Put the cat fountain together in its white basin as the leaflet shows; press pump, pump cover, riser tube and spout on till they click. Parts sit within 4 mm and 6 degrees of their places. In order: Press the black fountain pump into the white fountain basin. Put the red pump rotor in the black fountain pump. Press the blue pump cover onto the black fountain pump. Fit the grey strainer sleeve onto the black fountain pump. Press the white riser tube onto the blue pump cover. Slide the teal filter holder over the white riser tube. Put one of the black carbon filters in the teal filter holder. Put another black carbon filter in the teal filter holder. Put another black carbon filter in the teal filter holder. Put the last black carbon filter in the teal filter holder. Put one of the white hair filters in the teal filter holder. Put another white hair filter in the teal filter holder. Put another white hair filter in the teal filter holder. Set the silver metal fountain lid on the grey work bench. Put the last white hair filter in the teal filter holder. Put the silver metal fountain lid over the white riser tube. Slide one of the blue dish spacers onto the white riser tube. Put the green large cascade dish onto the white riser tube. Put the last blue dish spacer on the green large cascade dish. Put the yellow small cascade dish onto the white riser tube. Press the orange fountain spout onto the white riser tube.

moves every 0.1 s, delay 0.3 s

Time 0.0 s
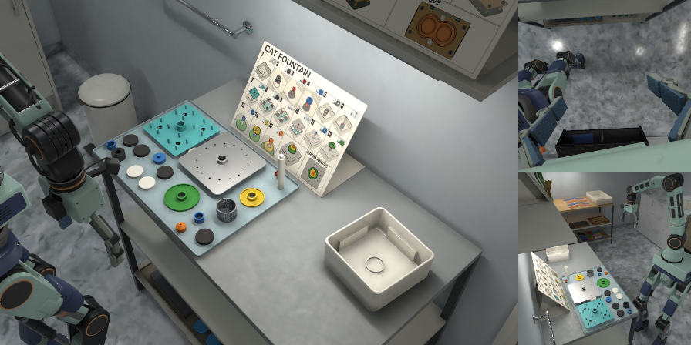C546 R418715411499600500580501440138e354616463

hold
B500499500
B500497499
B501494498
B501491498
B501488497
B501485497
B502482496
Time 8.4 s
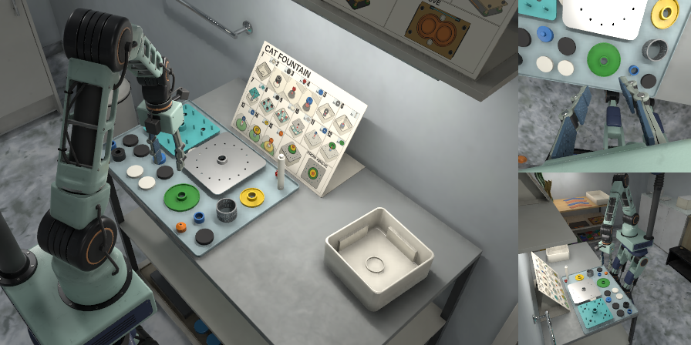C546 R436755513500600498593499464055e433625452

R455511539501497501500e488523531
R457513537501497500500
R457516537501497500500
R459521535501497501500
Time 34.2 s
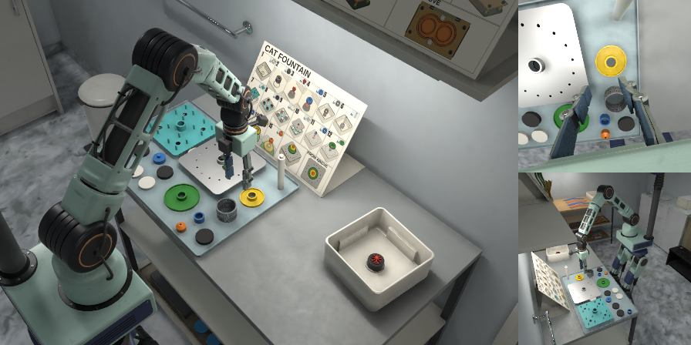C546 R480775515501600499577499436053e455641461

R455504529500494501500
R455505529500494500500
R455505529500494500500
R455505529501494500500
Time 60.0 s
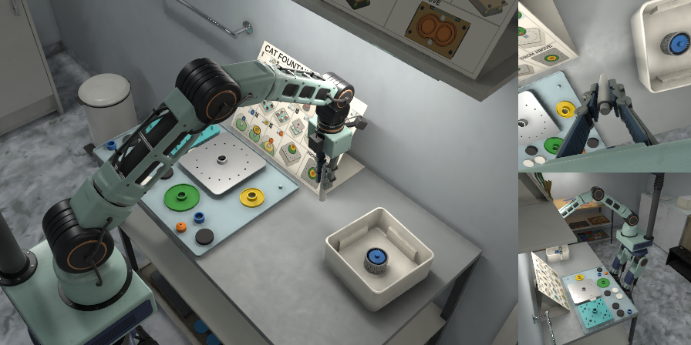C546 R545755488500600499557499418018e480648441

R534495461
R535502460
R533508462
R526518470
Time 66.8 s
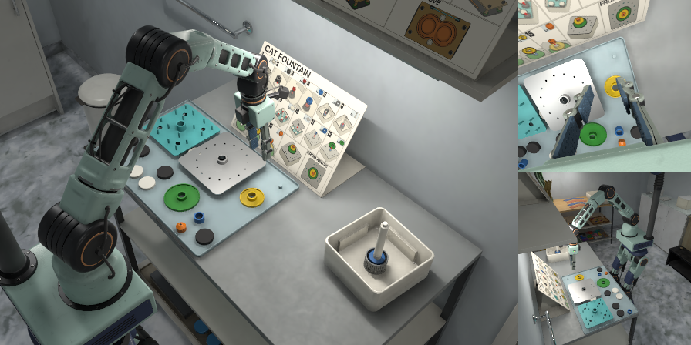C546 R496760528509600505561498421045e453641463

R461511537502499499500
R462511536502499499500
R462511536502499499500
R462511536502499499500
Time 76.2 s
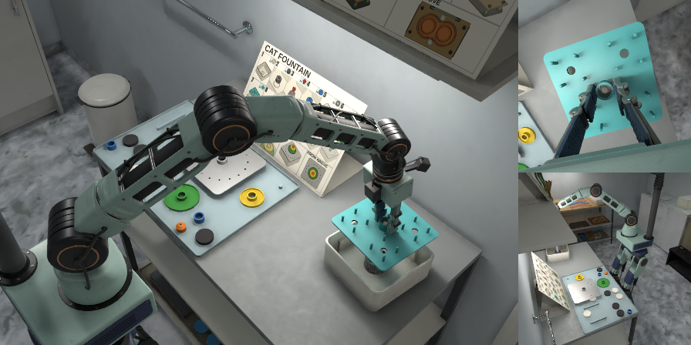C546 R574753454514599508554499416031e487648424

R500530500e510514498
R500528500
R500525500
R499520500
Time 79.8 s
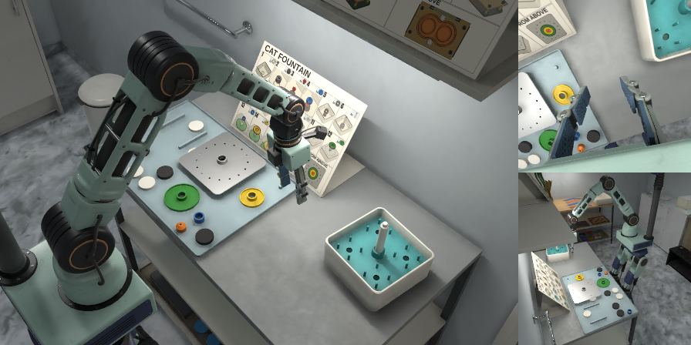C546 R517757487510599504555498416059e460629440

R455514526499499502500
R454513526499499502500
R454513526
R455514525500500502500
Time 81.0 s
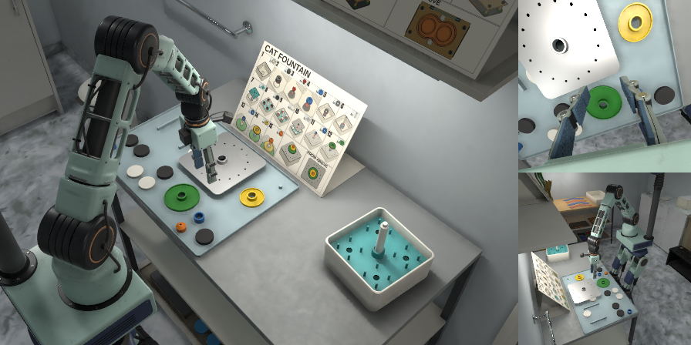C546 R457775522503600500557498418059e438638467

R457513524
R462511521
R471509516
R482508511
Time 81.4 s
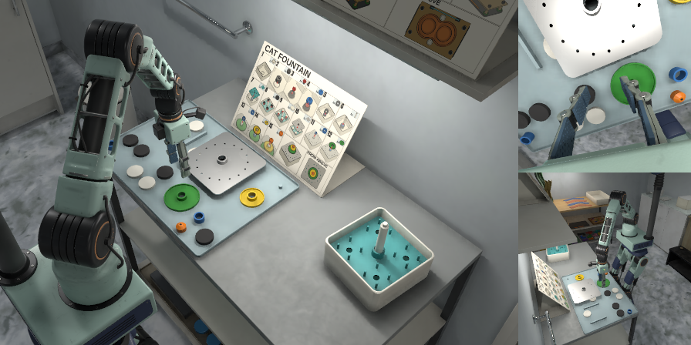C546 R438781533501600499558498418059e430645476

R492506505
R498502502
hold
R500500500
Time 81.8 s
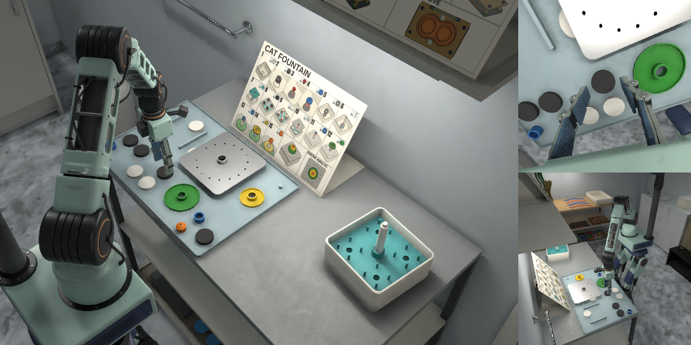C546 R429785538501600499558498418059e425649480

hold
R500503500
R500508500
R500512500
R500515500
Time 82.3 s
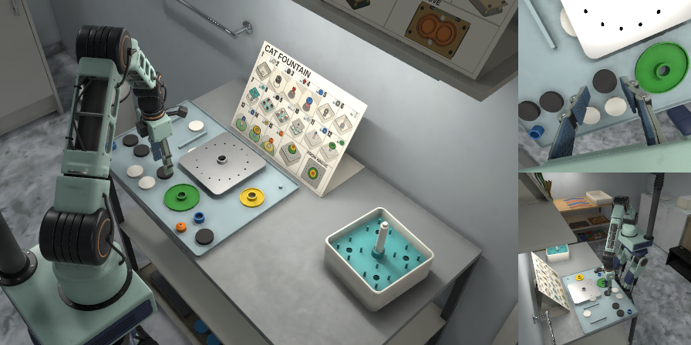C546 R429785538501600499558499418059e425649480

R500513500
R500510500
R500505500
hold
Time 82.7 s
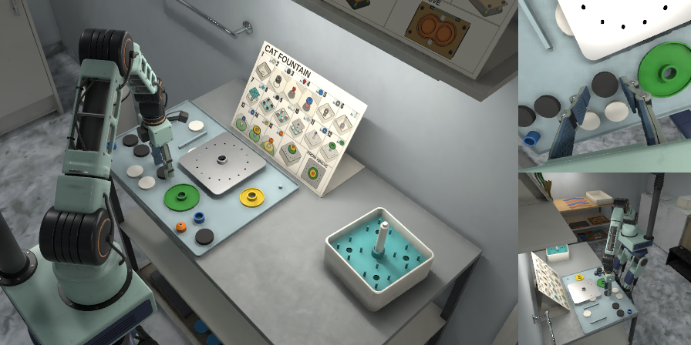C546 R429791538501600499558499418059e425653482

hold
R500500500500500501479
hold
R501500500500500500500
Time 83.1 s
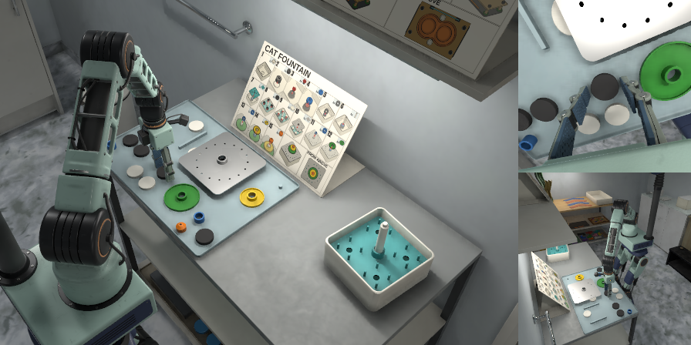C546 R429792538501600499558499418059e425654483

hold
hold
hold
hold
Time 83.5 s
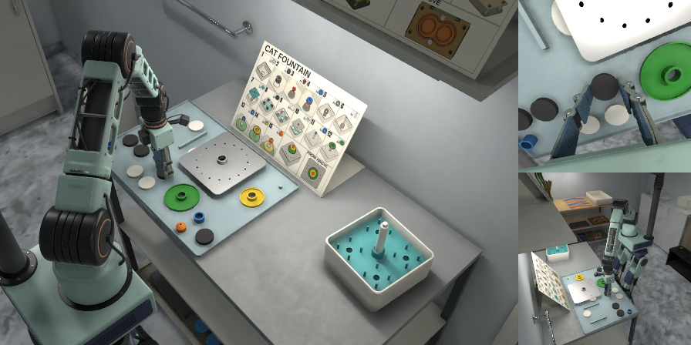C546 R429792538500600499558499418047e426654483

hold
R500490500e503494496
R503480499e505487491
R515474495
R529474491
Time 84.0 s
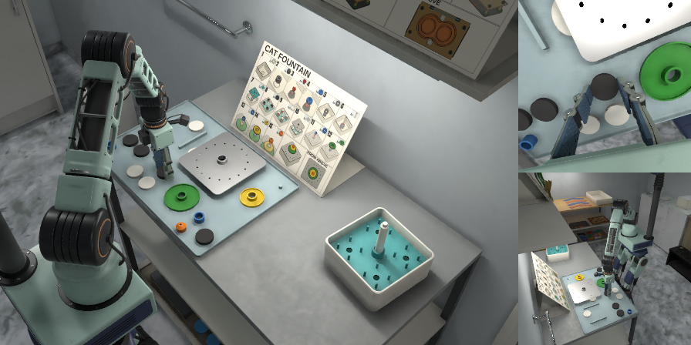C546 R429791538501600499558499418047e426653482

R541478489
R547486487
R550491487
R550494486
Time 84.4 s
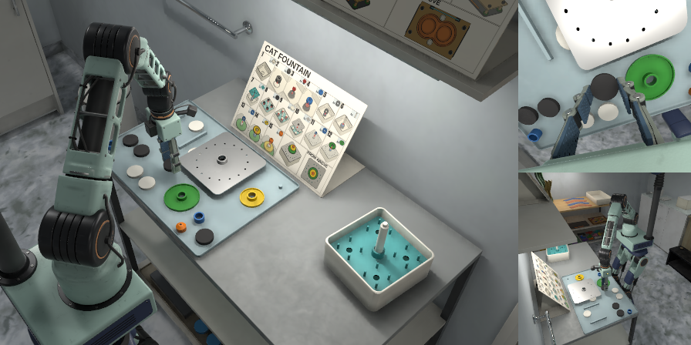C546 R440780535500600500558500418047e432645475

R550495486
R550495486
R550495486
R550496486
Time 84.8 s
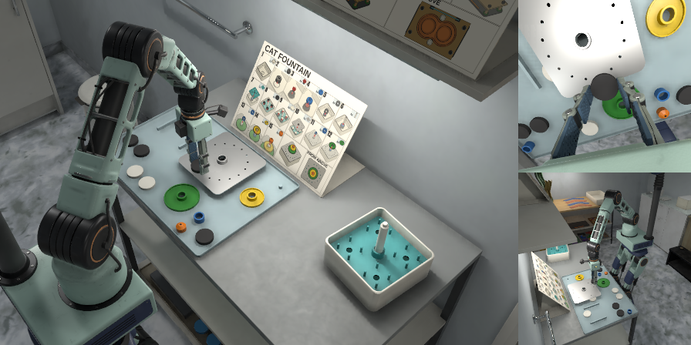C546 R462777528500600499558499418047e444643470

R550496486
R550496487
R549496486
R550496485
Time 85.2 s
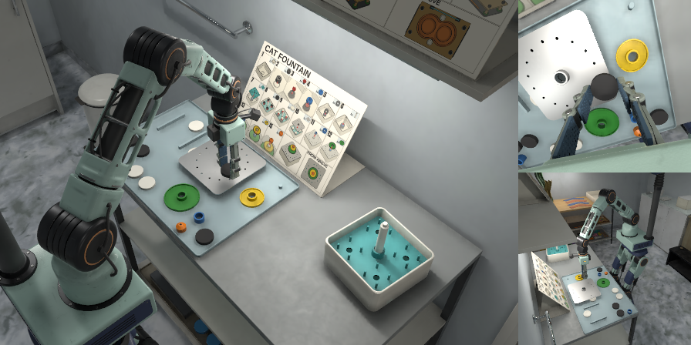C546 R484775522500600499558500418047e455644465

R550495485
R550495484
R548496483
R548496481
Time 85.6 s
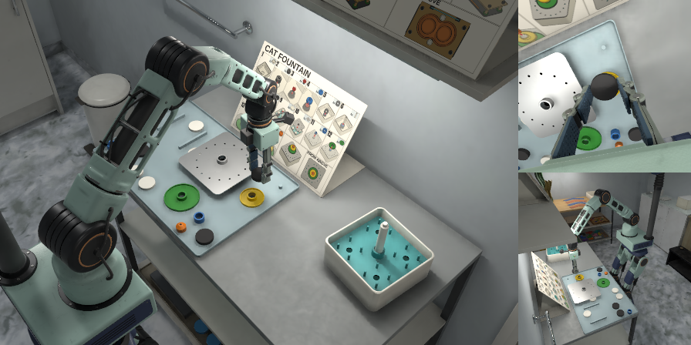C546 R506773515500600499558499418047e465648460

R547496479
R546495477
R545495475
R546495474
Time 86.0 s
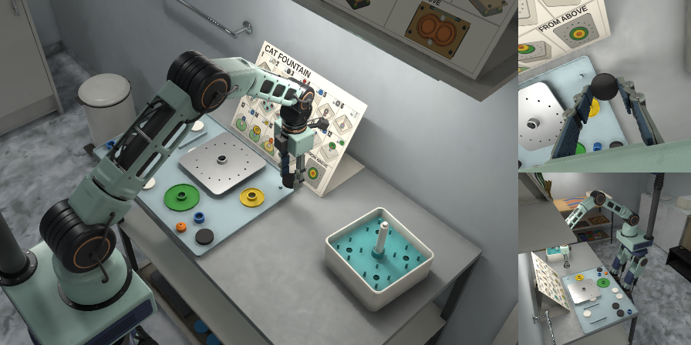C546 R527771507499600499558500418047e475653455

R544496472
R543496471
R542496470
R541496469
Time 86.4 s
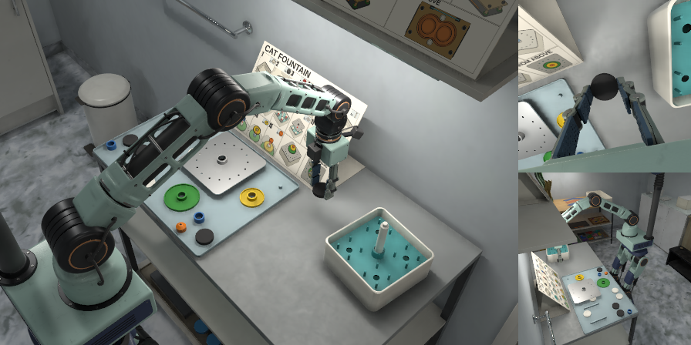C546 R546769495499600499558500418047e484659449

R541497467
R540499468
R536503472
R529507477
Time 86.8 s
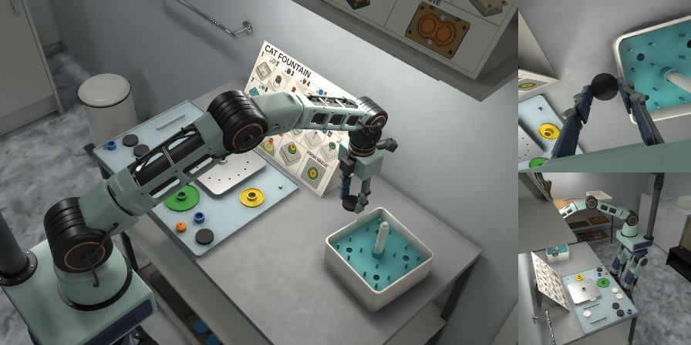C546 R564767481499600499558500418047e492667442

R518511487
R507513495
R501508500
hold
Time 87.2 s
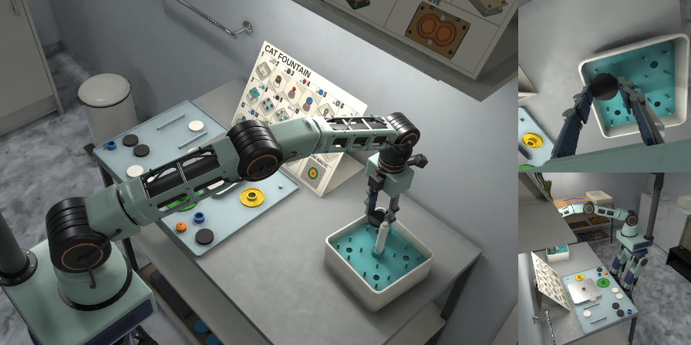C546 R577770471499600499558500418047e498680438

hold
R500500500
hold
R500502500
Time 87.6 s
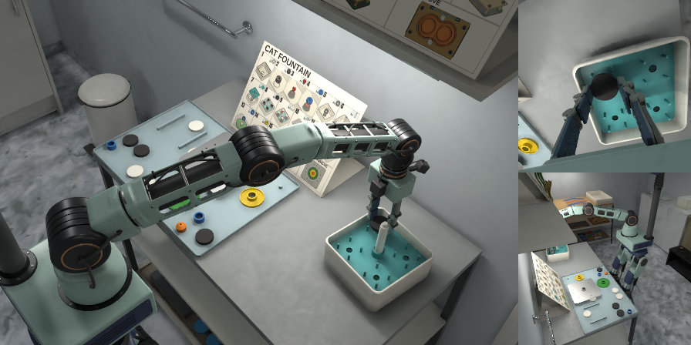C546 R577772471500600499558499418047e498681438

R500503501
R500504501
R500505500
R500506500
R500506500
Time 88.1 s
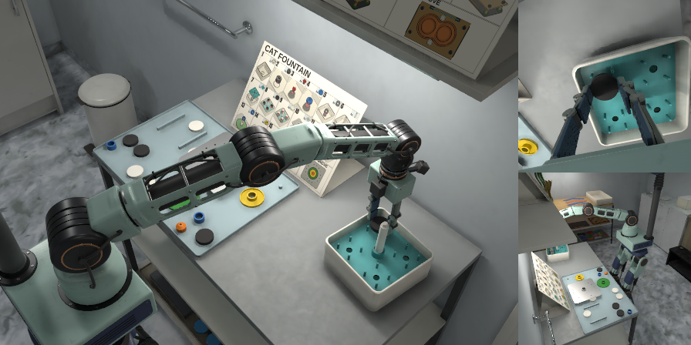C546 R577773471500600499558499418047e499682439

R500506500
R500506500
R500506500
R500505500
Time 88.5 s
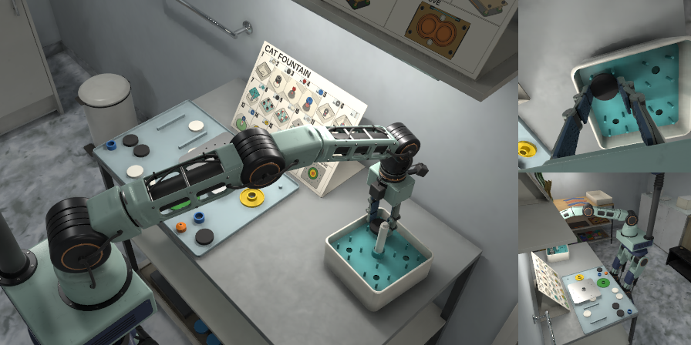C546 R577776471500600499558499418047e499683439

R500505500
R500505500
hold
R500501500
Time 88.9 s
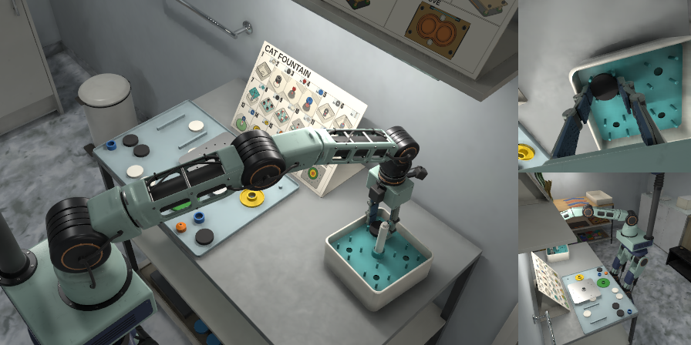C546 R577778471500600499558499418047e499685439

hold
hold
R500500500500500500510
R500500500500500500506
hold
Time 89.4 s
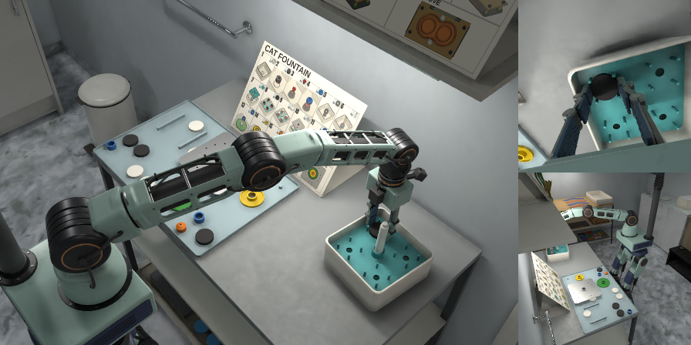C546 R577779471500600499558499418047e499685439

hold
R499495501
R500485501
R496473502500501500500
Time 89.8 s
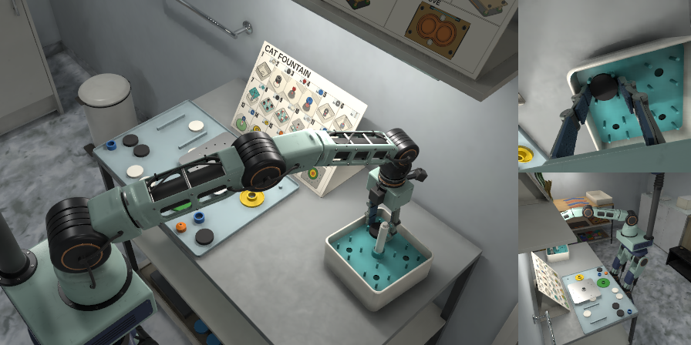C546 R577779471500600499558499418053e499685439

R490463504500502500500
R478467509500504499500
R463482515501507499500
R453496518501510499506e475452503
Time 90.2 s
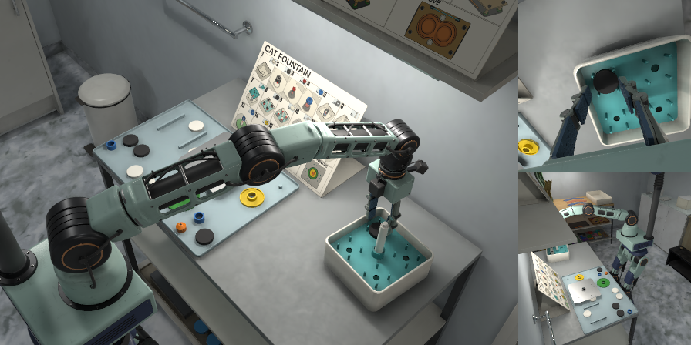C546 R575769472500600499556499417053e497676439

R450503520501511499500
R449507519501512499500
R449510516500513499500
R449511511500513498500
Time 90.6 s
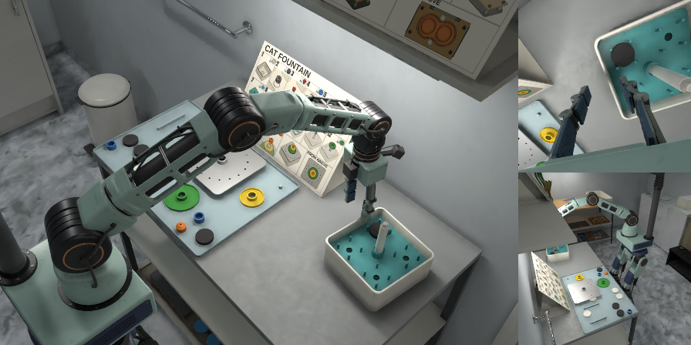C546 R557765480503600501545499411059e486655440

R448510506501514498500
R447510502501515498500
R447510498500515498500
R448510496500514499500
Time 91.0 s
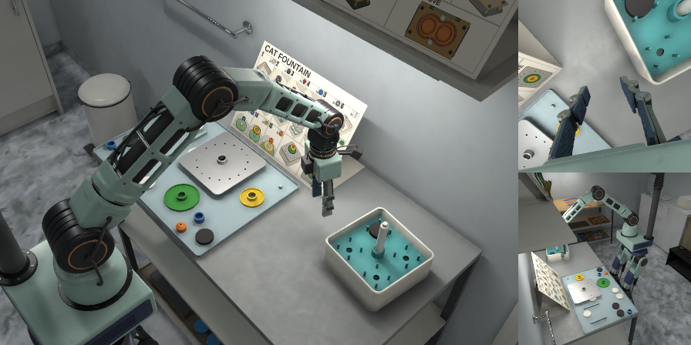C546 R534769485507600501525499403059e473643445

R448510494500514499500
R448511492500514498500
R448511491499514498500
R448510491499514498500
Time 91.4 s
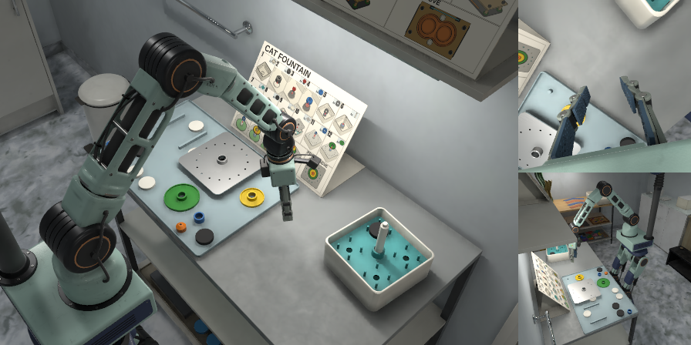C546 R511773484511599500503500400059e460635450

R448510492499513498500
R448510492499512498500
R448510491499511499500
R451510491499510499500
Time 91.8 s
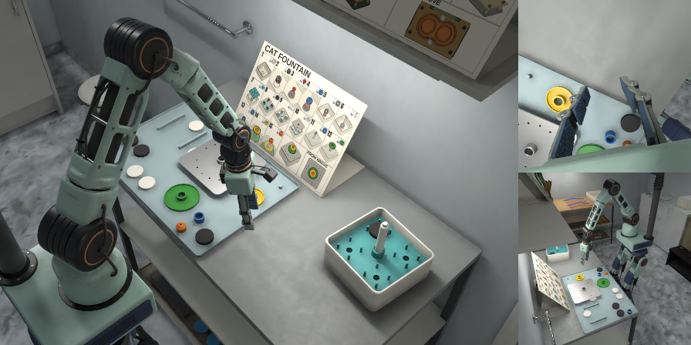C546 R489778480515599497482500402059e444631456

R458509493499508499500
R467508495499505500500
R479507496
R490505498
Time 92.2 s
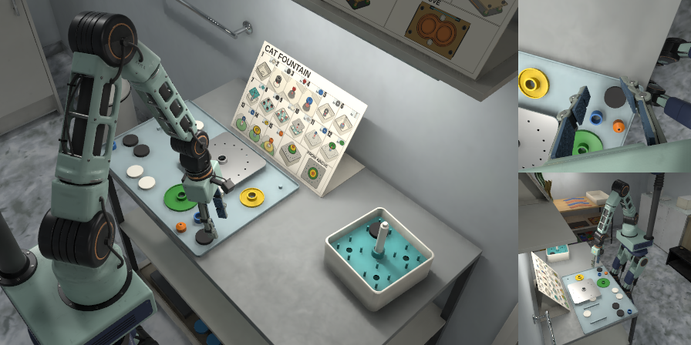C546 R468782477517598494468500405059e428631462

hold
R499500500500500500500
R500500500
hold
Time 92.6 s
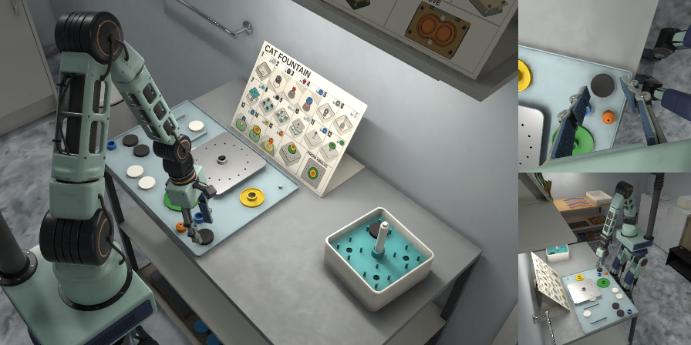C546 R462784476516598493466499406059e425632464

R501503501500502500500
R503507504500505500500
R503512505500506500500
R502514503500505500500
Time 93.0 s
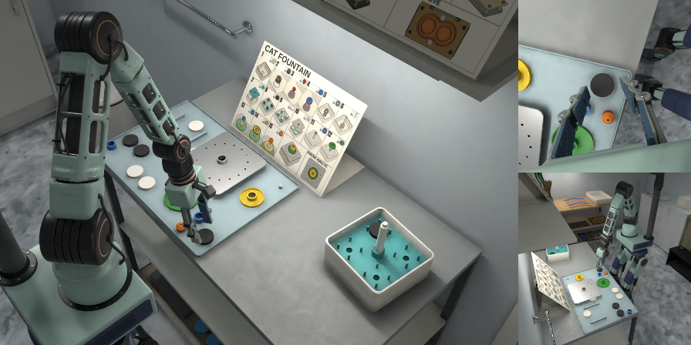C546 R462785476517598493465499406059e425633465

R500513501500503500500
R499510500
R500506500
hold
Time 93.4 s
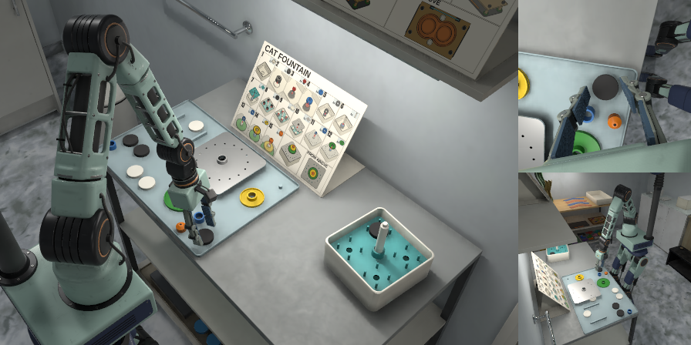C546 R463790477516598491458499409059e427638470

hold
hold
R500500500500500500479
hold
hold
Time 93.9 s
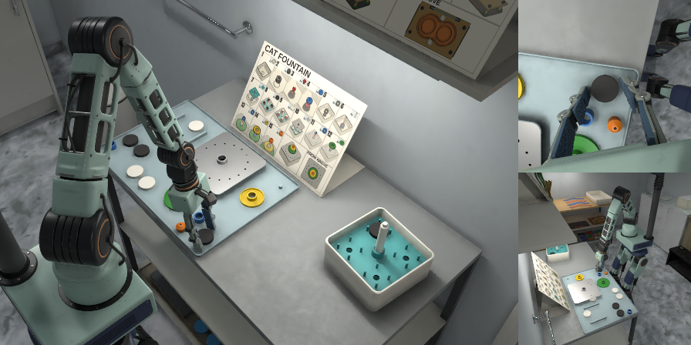C546 R463792477516598492458499409059e427639471

hold
hold
hold
hold
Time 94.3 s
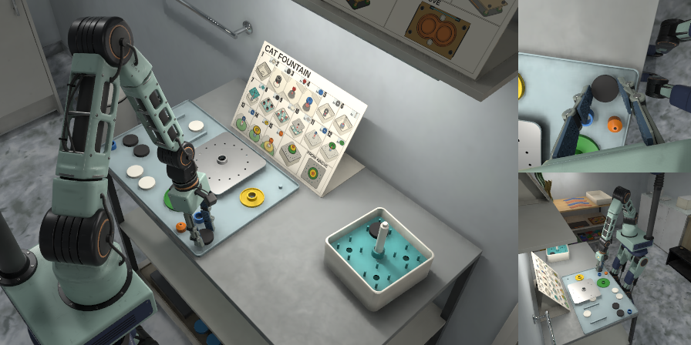C546 R463792477516598492458499409047e427639471

hold
R500490500
R501480500
R508469500500498500500
R517462499500496500500
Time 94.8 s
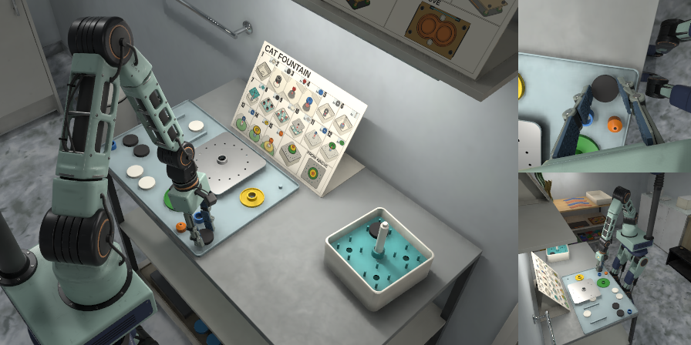C546 R463790477516598492458499409047e427637469

R528462499499494500500
R538468499499493500500
R545475499499492500500
R548480499500491500500
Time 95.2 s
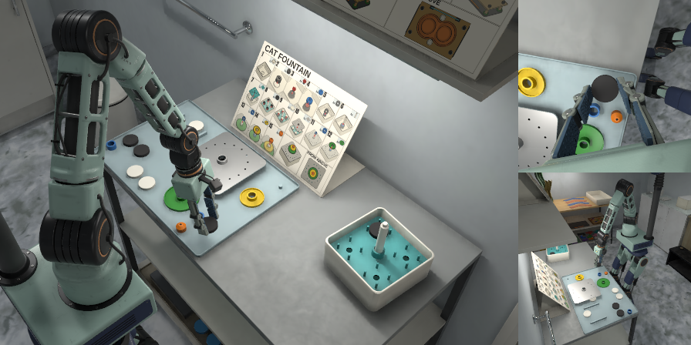C546 R469775477516598493463500407047e426628458

R550483499500491499500
R550486499500491499500
R549487499500490500500
R549487499500489500500
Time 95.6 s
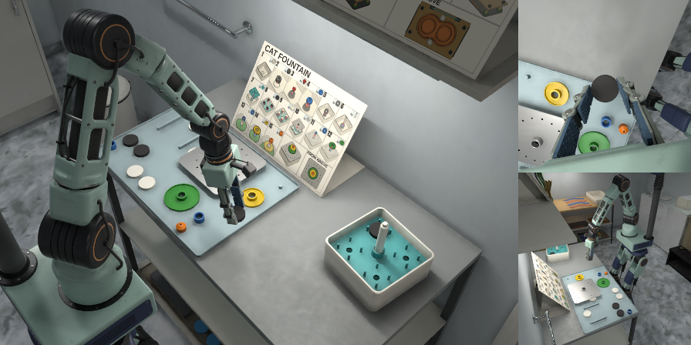C546 R490765477517598495476499403047e436625450

R550486498501489499500
R550486499501490499500
R550486499500489499500e528507489
R550487498500489499500e528509489
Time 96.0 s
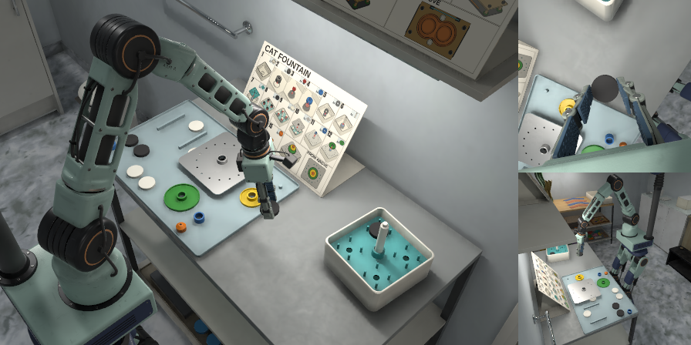C546 R512760476517599497492499400047e448627446

R550486496501489499500e527510490
R548486494501489500500
R548486491500489499500
R548487489500489499500
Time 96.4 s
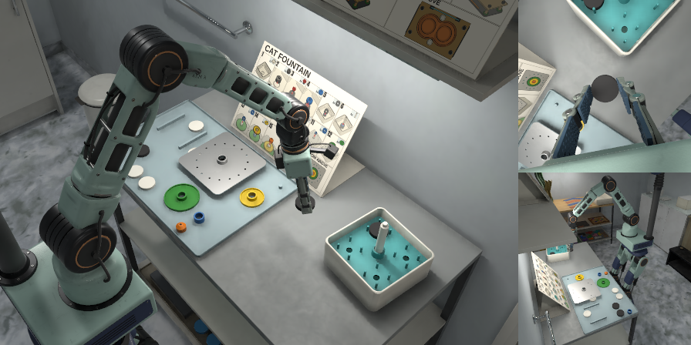C546 R534754475517599500508499400047e460631442

R548487486501489499500
R547487483501489500500
R545487481500489500500
R545487479500490499500
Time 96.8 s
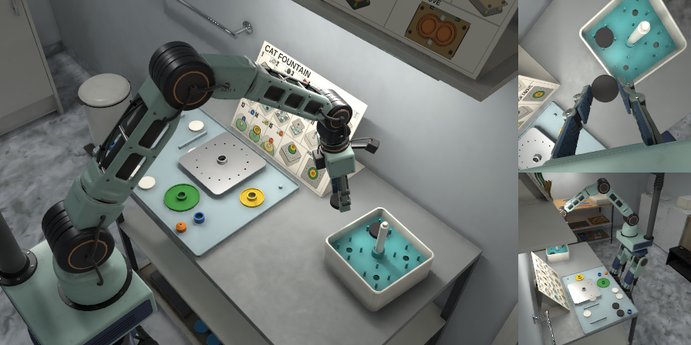C546 R555748470516599503525499403047e472637437

R545491477500490499500
R544498476501490499500
R540513478500491499500
R534527481500492499500
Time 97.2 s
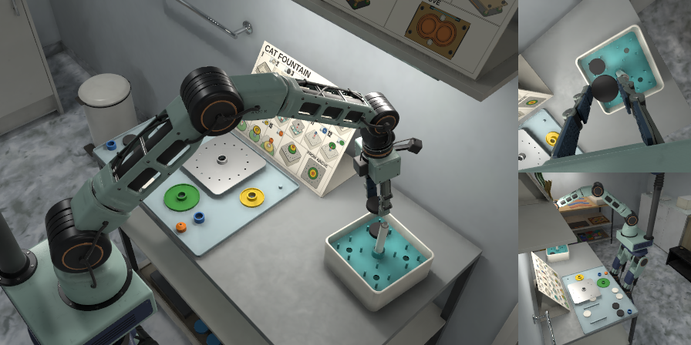C546 R574743461515599506541499409047e484646431

R525539487500493499500
R516545492501493499500
R508545496500494499500
R504538499500496499500
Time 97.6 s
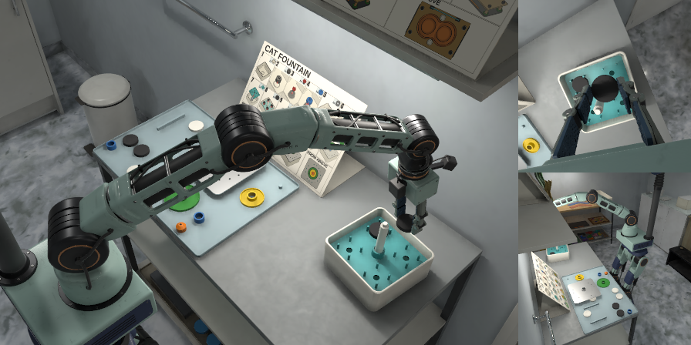C546 R589753452514599508552500415047e496663426

R501528500
R500518499
R500509500
R500503500
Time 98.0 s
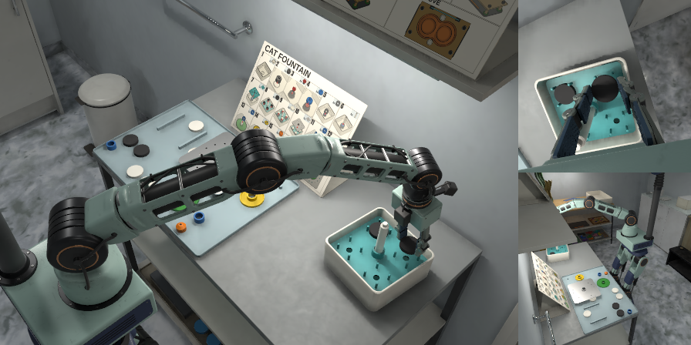C546 R591770451513599509558500418047e500673425

hold
hold
R500500500
R500502500
R499504500
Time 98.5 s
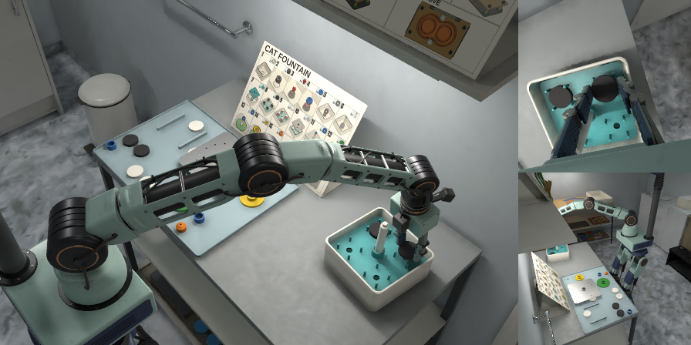C546 R591772451514599509557500418047e500674425

R500505500
R500505500
R500506500
R499506500
R500506500
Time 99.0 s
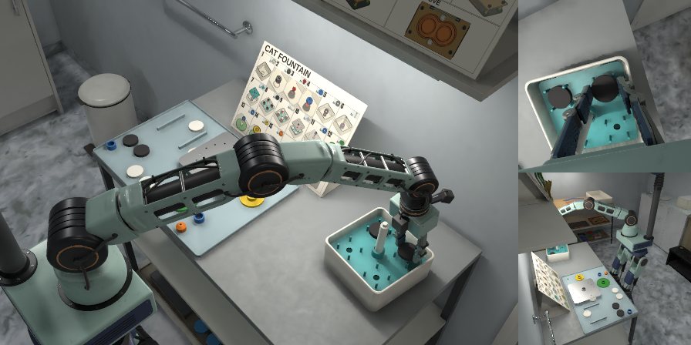C546 R591774451514599509557500418047e501675425

R500505500
R500505500
R500505500
R500506500
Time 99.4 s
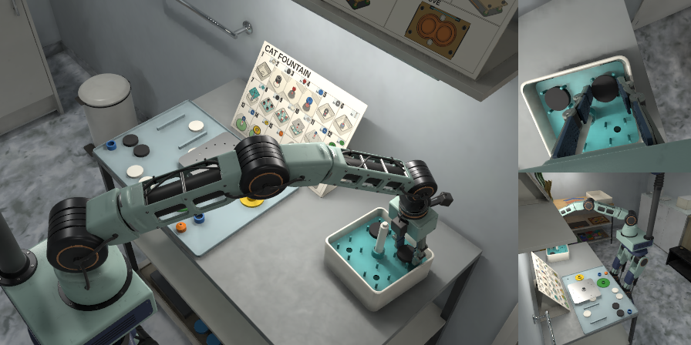C546 R591776451514599509557500418047e501676425

R500505500
hold
hold
R500500500500500500510
